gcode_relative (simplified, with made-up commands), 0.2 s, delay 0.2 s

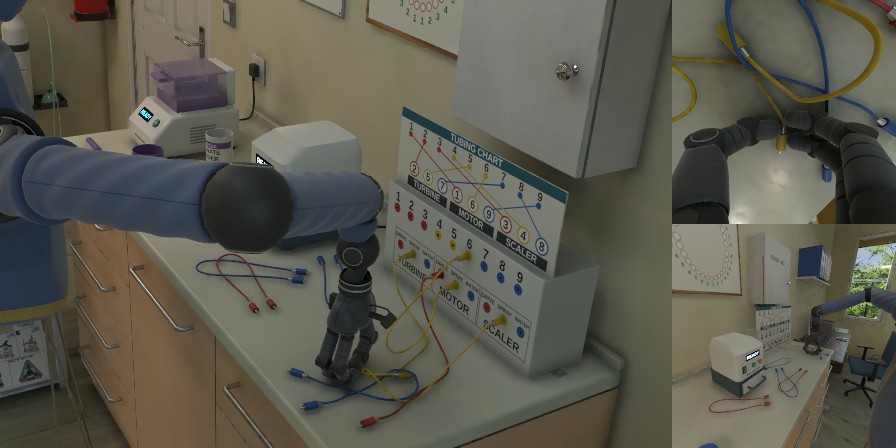R 644 -417 904, 0 0 -100, -82 -57 0, 5, tips 0 -16 159, 15 10 160, -15 14 160. Base. Camera 79 -1747 1909, 33 84 -44, 94 -34 5

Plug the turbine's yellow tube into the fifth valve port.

G91 G1 X0.0 Y0.0 Z0.0 A0.0 B0.0 C0.0 S0.0
M100 (thumb) 0.0 1.9 -0.7
M100 (index) 0.0 -1.9 -0.4
M100 (middle) 0.0 -1.5 -0.2
